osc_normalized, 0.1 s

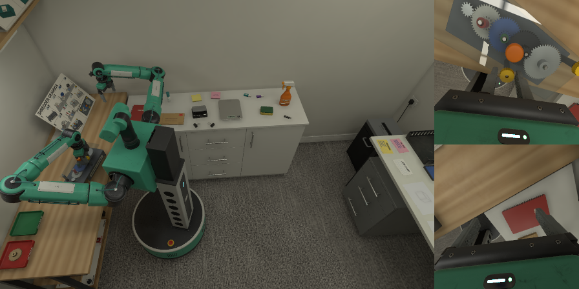R 457 -463 215, 1 0 -100, -8 -100 0, 110. L 397 14 138, 1 0 -100, 40 -92 0, 34. Base. Camera -552 720 1406, 13 -60 -79, -98 -20 0

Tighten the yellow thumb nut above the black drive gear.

[0.000, 0.000, 0.000, 0.000, 0.000, 0.000, -1.00, -0.005, 0.000, -0.002, -0.003, -0.003, 0.205, 0.38, 0.000, 0.000, 0.000]
